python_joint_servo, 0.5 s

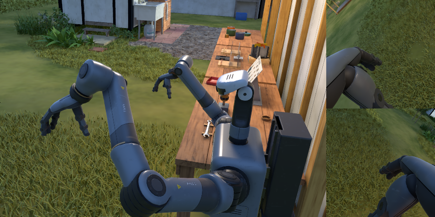R joints 1 67 45 106 57 -101 32, 435 -615 1093, 12 12 -98, 79 -61 3, 96, tips 17 -13 122, 29 106 123, 6 107 125, -13 40 67. L joints 99 71 -52 101 86 -97 52, 578 185 1251, 0 0 -100, -100 0 0, 96, tips 17 13 122, 29 -106 123, 6 -107 125, -18 -107 121. Torso joints 570. Base. Camera 139 974 1719, 16 -90 -41, -98 -20 4
right.servo_j([0.025, 1.169, 0.777, 1.847, 1.003, -1.757, 0.556])
right.gripper.move(0.096)
right.move_thumb(0.017, -0.013, 0.122)
right.move_index(0.029, 0.106, 0.123)
right.move_middle(0.006, 0.107, 0.125)
right.move_ring(-0.013, 0.040, 0.067)
left.servo_j([1.722, 1.245, -0.904, 1.769, 1.505, -1.695, 0.911])
left.gripper.move(0.096)
left.move_thumb(0.017, 0.013, 0.122)
left.move_index(0.029, -0.106, 0.123)
left.move_middle(0.006, -0.107, 0.125)
left.move_ring(-0.018, -0.107, 0.121)
torso.move(0.570)
base.move(0.000, 0.000, 0.000)

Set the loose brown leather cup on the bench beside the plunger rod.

right.servo_j([-0.418, 0.989, 1.199, 1.757, 0.766, -1.750, 0.589])
right.move_ring(-0.013, 0.040, 0.066)
left.servo_j([1.721, 1.245, -0.904, 1.770, 1.504, -1.695, 0.911])
